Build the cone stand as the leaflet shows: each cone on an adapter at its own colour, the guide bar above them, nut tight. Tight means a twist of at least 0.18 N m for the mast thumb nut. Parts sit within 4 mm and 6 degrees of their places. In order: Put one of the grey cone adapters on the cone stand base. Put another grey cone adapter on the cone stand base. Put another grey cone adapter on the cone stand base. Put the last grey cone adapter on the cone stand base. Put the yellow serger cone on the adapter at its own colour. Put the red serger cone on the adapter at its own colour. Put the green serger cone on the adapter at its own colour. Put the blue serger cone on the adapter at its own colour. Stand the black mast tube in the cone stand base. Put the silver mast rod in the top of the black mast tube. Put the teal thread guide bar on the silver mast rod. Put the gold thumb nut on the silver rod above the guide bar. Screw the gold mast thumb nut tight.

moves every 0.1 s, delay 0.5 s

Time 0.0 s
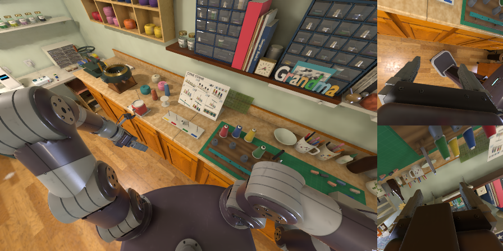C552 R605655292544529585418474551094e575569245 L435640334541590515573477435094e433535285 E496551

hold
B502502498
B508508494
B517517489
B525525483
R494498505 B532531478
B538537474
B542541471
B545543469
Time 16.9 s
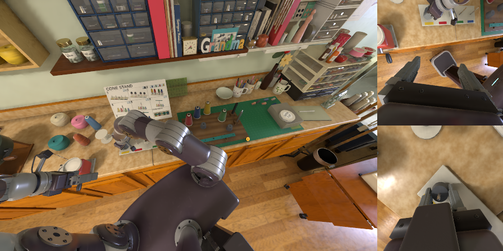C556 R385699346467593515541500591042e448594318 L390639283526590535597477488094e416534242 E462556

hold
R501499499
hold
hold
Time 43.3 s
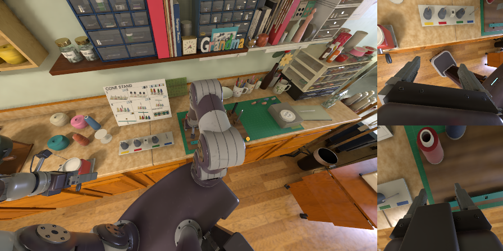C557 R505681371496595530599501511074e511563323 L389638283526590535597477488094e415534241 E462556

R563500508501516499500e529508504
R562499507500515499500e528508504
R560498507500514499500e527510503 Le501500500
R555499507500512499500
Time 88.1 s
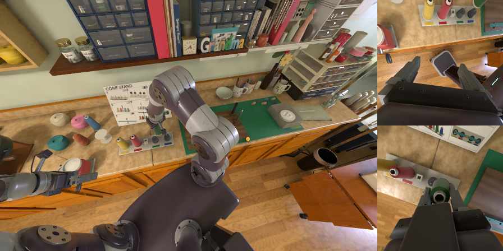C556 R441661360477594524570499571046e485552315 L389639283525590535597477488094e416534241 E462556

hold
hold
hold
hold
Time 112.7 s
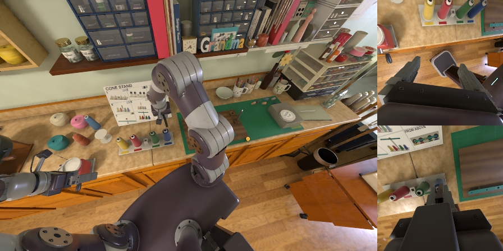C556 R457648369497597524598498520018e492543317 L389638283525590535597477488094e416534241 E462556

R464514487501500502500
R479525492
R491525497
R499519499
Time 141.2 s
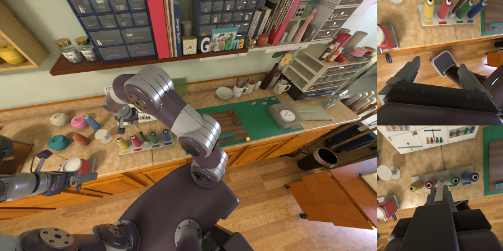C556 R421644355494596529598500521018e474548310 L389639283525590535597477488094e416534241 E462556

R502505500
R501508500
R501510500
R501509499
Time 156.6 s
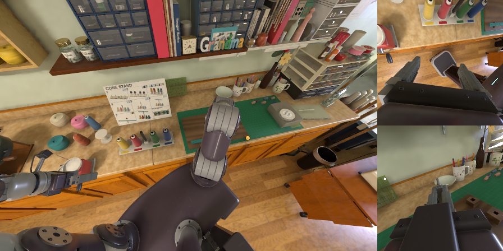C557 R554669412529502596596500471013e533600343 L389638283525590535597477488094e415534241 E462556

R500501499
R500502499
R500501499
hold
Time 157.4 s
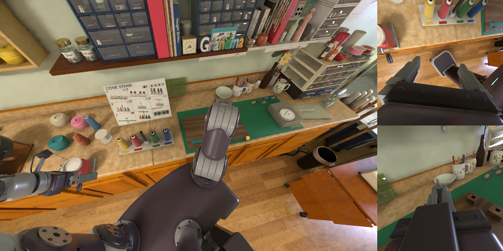C557 R554671412529502596596500471013e533603343 L389638283525590535597477488094e416534241 E462556

R500499498
hold
hold
hold
hold
R500500499
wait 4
R500499498
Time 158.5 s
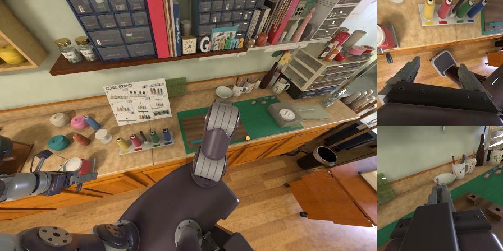C557 R554672412529502596596500471013e533603344 L389638283525590535597477488094e416534241 E462556

hold
hold
R500499499
hold
hold
R500499499
R500500499
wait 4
R500500498
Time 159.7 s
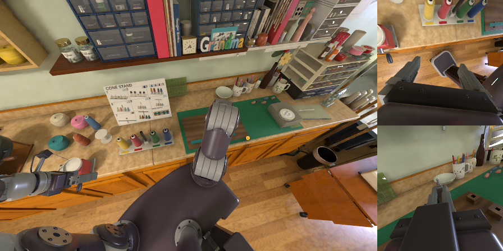C557 R554672412529502596596500471013e533603344 L389638283525590535597477488094e416534241 E462556

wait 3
R500500499500500500509
hold
hold
R500501499500500500509
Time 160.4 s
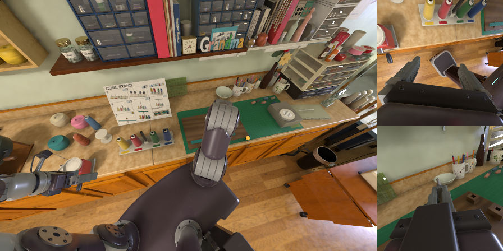C557 R554672412529502596596500471013e533604344 L389638283525590535597477488094e416534241 E462556

R500500499500500500509
R500500499499500501509
hold
R500500499500500500500
hold
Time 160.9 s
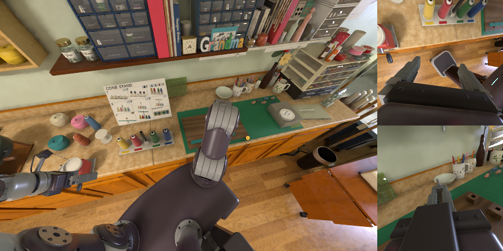C556 R554672412529501596596500471014e533604344 L389638283525590535597477488094e416534241 E462556

hold
R500500499500500500514
R500500499500500500506
R500499499500500500497
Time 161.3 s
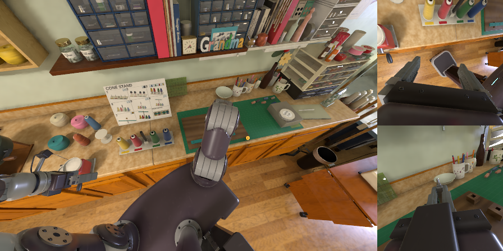C557 R554672412529502596596501471014e533604344 L389638283525590535597477488094e416534241 E462556

R500499499
R500499499500500500497
R500499499500500500497
hold
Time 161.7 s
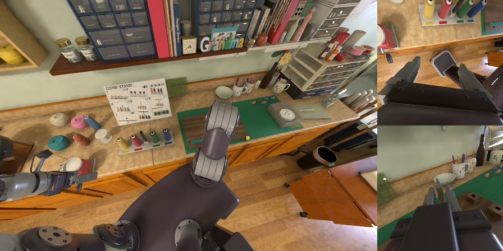C557 R554673412529501596596500471025e533604344 L389638283525590535597477488094e416534241 E462556

R500498499500500500497
hold
hold
hold
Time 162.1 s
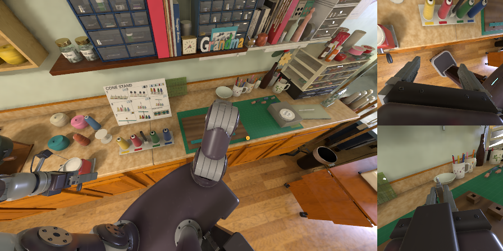C557 R554673412529502596596500471020e533604344 L389638283525590535597477488094e416534241 E462556

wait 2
R500497499500500500531
R500496500498500501500
R501498501490500503500
R501501501482500505500
R500503500478500507500
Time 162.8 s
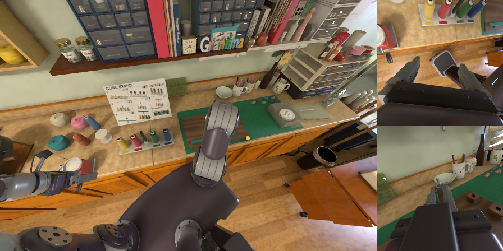C557 R554673412529502596596500471019e533604344 L389638283525590535597477488094e416534241 E462556

R500503500476500507500
R500504500476500507500
R500505500476500507500
R501505499476500507500
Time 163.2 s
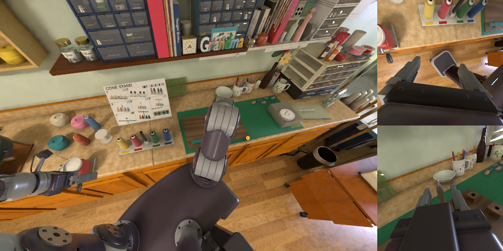C557 R554672412529513595596500471050e533600343 L389638283525590535597477488094e415534241 E462556

R500505499476500507500
R500505498476500508500
R500506497476500508500
R500506497476500507500
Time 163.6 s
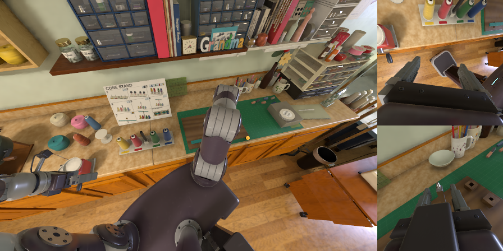C556 R554674413526547584596500470050e533583342 L389638283525590535597477488094e416534241 E462556

R500506497476500507500
R499504497479500506500
R499503497483500505500
R500502497490500503500
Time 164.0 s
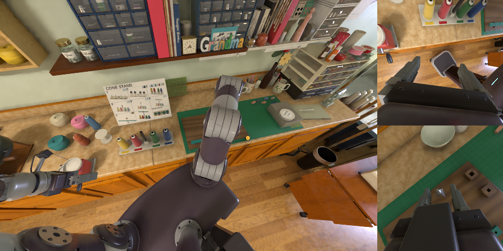C557 R554677413519576562596500471050e533574343 L389638283525590535597477488094e416534241 E462556

R500500498
hold
hold
hold
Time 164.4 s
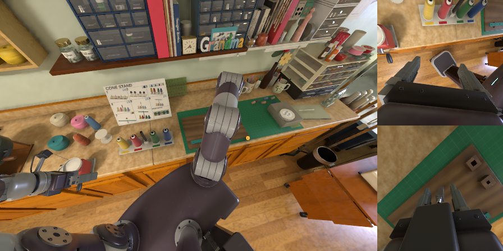C557 R554680412510594534596500471050e534574347 L389638283525590535597477488094e415534241 E462556

hold
hold
R499499499500500500460
R499498499500500500460
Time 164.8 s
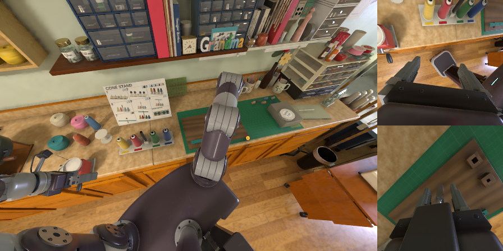C557 R554680412509596528596500471050e535575349 L389638283525590535597477488094e416534241 E462556

R500498499500500500468
hold
hold
hold
hold
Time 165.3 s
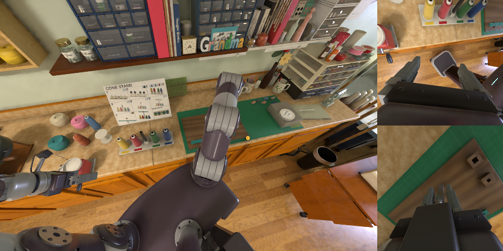C557 R554680412509596528596500471018e534575349 L389638283525590535597477488094e415534241 E462556

hold
R500487498
R497476497
R485475491500500501500
R472478485500499502500
R461480482500498502500
R455481479499497502500
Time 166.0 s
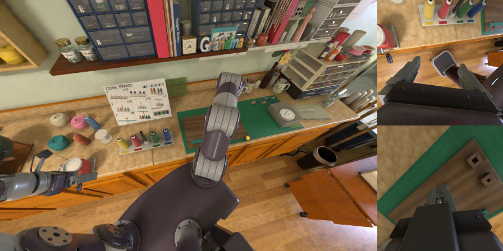C557 R554680412508596528596500471018e534574349 L389638283525590535597477488094e415534241 E462556

R453482478499497502500
R453483478499496503500
R453483478499495503500
R453484478498495503500
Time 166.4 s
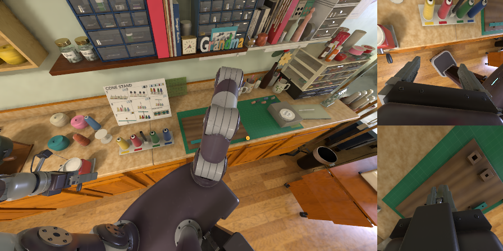C557 R547671409507596529596501471018e530566345 L389638283525590535597477488094e415534241 E462556

R453484478498495503500
R453484478498494503500
R453485478498493503500
R453485478499493503500
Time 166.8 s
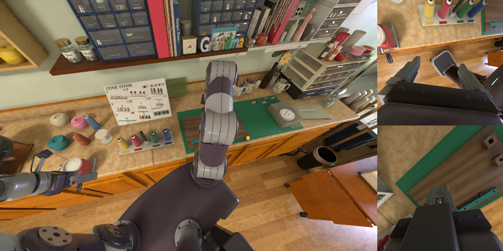C557 R525662400503596529597504476018e518555335 L389638283525590535597477488094e416534241 E462556

R452485477499493503500
R452485477498492502500
R453485478498492502500
R453486478498492503500
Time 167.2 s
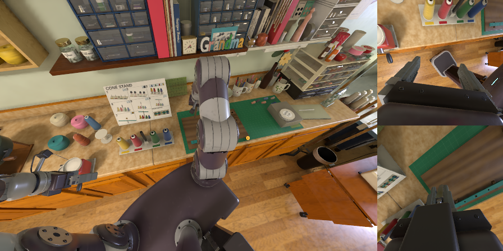C557 R507656392499596527598506483018e512550329 L389638283525590535597477488094e416534241 E462556

R452486478498492502500
R452486478497492502500
R453487478498492502500
R453487478499493501500
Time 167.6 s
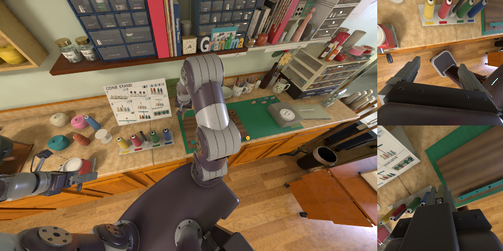C556 R486649383493597525599508494018e505545321 L389638283525590535597477488094e416534241 E462556

R453487478500493499500
R454488479502494497500
R454488479504495497500
R454488479504495497500
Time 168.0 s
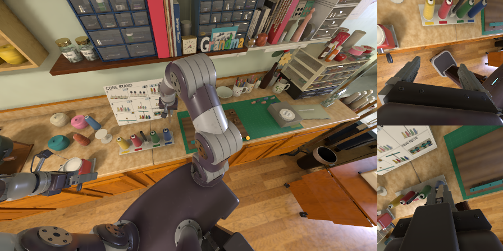C556 R465643374489597522599510505018e499543315 L389638283525590535597477488094e416534241 E462556

R456489481504495497500
R461491483504496497500
R475500489
R489509495501499500500
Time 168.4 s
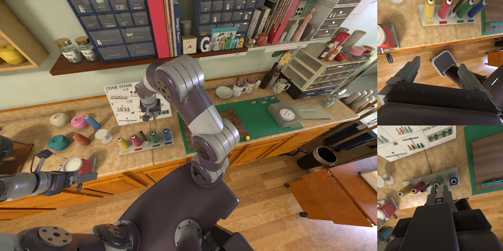C556 R444638365489597522599508515018e491543312 L389638283525590535597477488094e416534241 E462556

R498508498
hold
hold
hold
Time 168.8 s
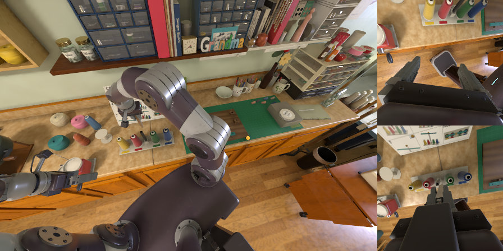C556 R424634356494596528598500522018e479546308 L389639283525590535597477488094e416534241 E462556

hold
hold
hold
hold
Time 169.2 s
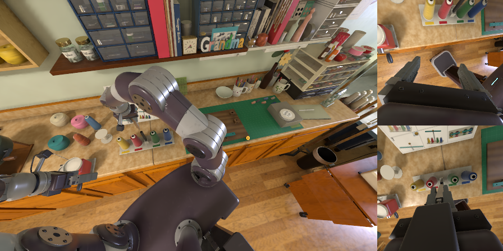C557 R422637355493596528598500522018e478547308 L389638283525590535597477488094e416534241 E462556

hold
R502499500
R503499500
hold
R502499500
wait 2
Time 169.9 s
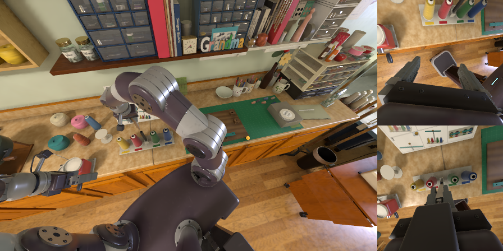C556 R422637355493596528598500522018e478547309 L389638283526590535597477488094e416534241 E462556

R501507500
R500515500
R500514500
R501510500
R502508500
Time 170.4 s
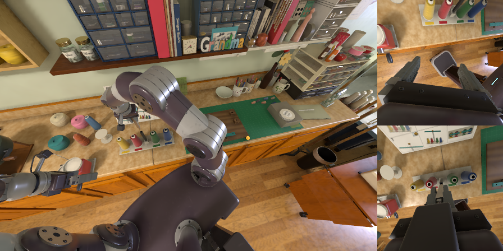C556 R422637355493596528598500522018e478547309 L389638283526590535597477488094e416534241 E462556

R502506499
hold
R501500499
hold
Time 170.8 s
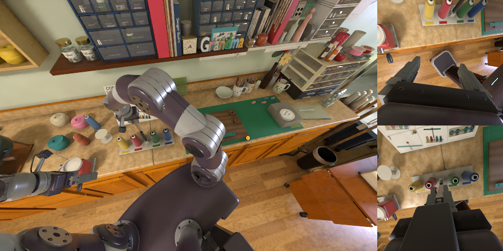C556 R422642356493596528598500522018e476549310 L389638283525590535597477488094e416534241 E462556

R501499500
hold
hold
hold
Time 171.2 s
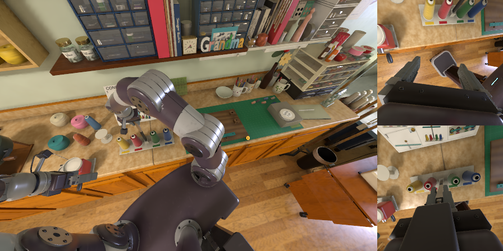C556 R422645356493596528598500522018e476550310 L389638283525590535597477488094e416534241 E462556

R501500499
R501502499
R501503500
R501502500
R502502500
R502502499
hold
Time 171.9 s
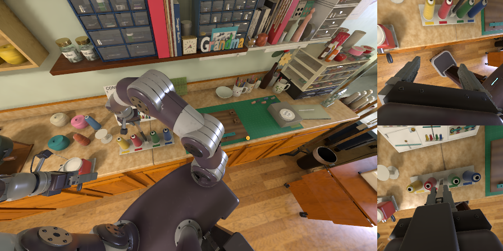C556 R422645356493596528598500522018e475550310 L389638283525590535597477488094e416534241 E462556

hold
hold
R501505500
R501511500
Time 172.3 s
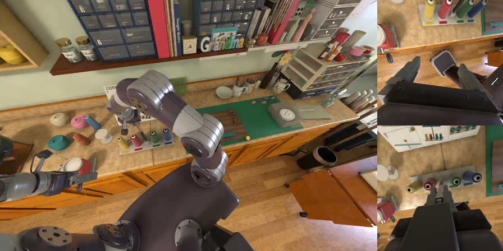C556 R422646356493596528598500522018e475551311 L389638283526590535597477488094e416534241 E462556

R501511500
R501506500
R502502499
R502502499
hold
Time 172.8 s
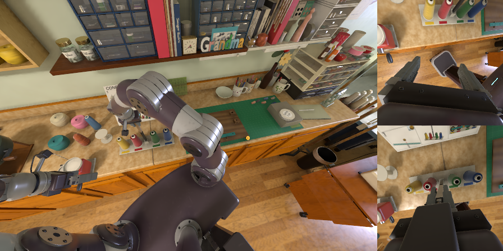C556 R422649356493596528598500522018e474552311 L389638283525590535597477488094e416534241 E462556

hold
R502502500500500500517
hold
hold
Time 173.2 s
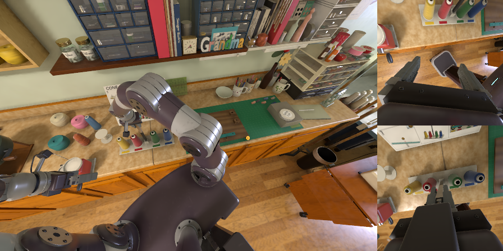C556 R422651356493596528598501522018e473553312 L389638283525590535597477488094e416534242 E462556

hold
hold
hold
hold
hold
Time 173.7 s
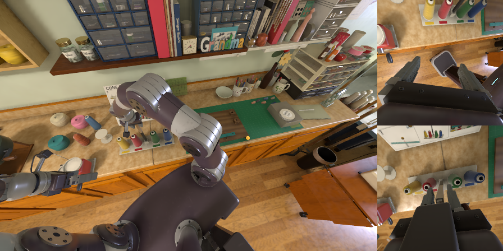C556 R422652356493596528598500522035e473553312 L389639283526590535597477488094e416534241 E462556

R501485500
R501469500
R502457499
R506452499500501500504
